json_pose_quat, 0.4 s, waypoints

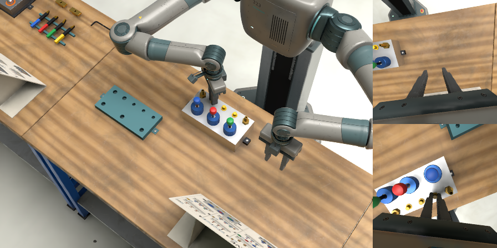R 384 -56 78, 0 0 -100, -53 -85 0, 12. L 501 291 162, 0 0 -100, 0 100 0, 48. Base. Camera 1227 569 1701, -37 -34 -86, -62 78 -4
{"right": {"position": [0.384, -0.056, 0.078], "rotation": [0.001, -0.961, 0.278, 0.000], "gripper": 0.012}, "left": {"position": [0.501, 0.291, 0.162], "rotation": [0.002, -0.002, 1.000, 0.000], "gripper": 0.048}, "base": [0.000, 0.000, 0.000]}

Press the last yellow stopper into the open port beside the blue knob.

{"right": {"position": [0.384, -0.056, 0.084], "rotation": [0.000, -0.961, 0.278, -0.001], "gripper": 0.027}}
